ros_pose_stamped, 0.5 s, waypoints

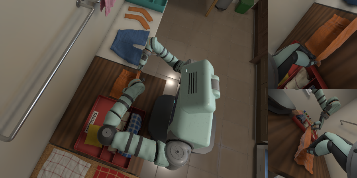R 369 -260 89, 17 35 -92, 14 92 37, 0, tips 13 34 105, 17 40 105, 5 37 105. L 368 -52 89, -35 0 -94, -94 0 35, 0, tips 10 -37 104, 18 -39 104, 2 -39 106. Base. Camera 315 278 1024, 4 -38 -92, -95 -31 8
right_pose: {position: {x: 0.3693, y: -0.2604, z: 0.0886}, orientation: {x: 0.084, y: 0.977, z: 0.185, w: 0.071}}
right_gripper: {position: 0.0000}
right_thumb: {thumb_x: 0.0135, thumb_y: 0.0340, thumb_z: 0.1048}
right_index: {index_x: 0.0171, index_y: 0.0404, index_z: 0.1049}
right_middle: {middle_x: 0.0051, middle_y: 0.0371, middle_z: 0.1047}
left_pose: {position: {x: 0.3678, y: -0.0518, z: 0.0890}, orientation: {x: 0.695, y: -0.696, z: -0.126, w: 0.128}}
left_gripper: {position: 0.0000}
left_thumb: {thumb_x: 0.0105, thumb_y: -0.0372, thumb_z: 0.1036}
left_index: {index_x: 0.0185, index_y: -0.0386, index_z: 0.1043}
left_middle: {middle_x: 0.0019, middle_y: -0.0390, middle_z: 0.1062}
base: {forward: 0.0000, left: 0.0000, turn_left: 0.000}

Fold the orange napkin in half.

right_pose: {position: {x: 0.3536, y: -0.2611, z: 0.0721}, orientation: {x: 0.083, y: 0.977, z: 0.185, w: 0.070}}
right_thumb: {thumb_x: 0.0147, thumb_y: 0.0546, thumb_z: 0.0956}
right_index: {index_x: 0.0162, index_y: 0.0266, index_z: 0.0983}
right_middle: {middle_x: 0.0041, middle_y: 0.0315, middle_z: 0.1015}
left_pose: {position: {x: 0.3528, y: -0.0517, z: 0.0722}, orientation: {x: 0.693, y: -0.695, z: -0.134, w: 0.137}}
left_gripper: {position: 0.0004}
left_thumb: {thumb_x: 0.0147, thumb_y: -0.0549, thumb_z: 0.0956}
left_index: {index_x: 0.0153, index_y: -0.0265, index_z: 0.0986}
left_middle: {middle_x: 0.0044, middle_y: -0.0313, middle_z: 0.1010}
base: {forward: 0.0002, left: 0.0000, turn_left: 0.000}
